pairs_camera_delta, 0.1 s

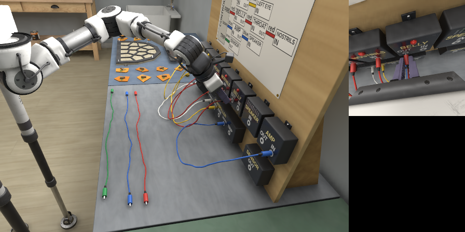R 173 -60 775, 59 57 57, 19 58 -79, 11. Base. Camera 574, 5 -81 -58

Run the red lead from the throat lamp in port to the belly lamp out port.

position x=+11 y=-1 z=+2 rotation rx=+0.0 ry=+0.3 rz=-0.2 grip=-11 | base forward=+0 left=+0 turn_left=+0.0
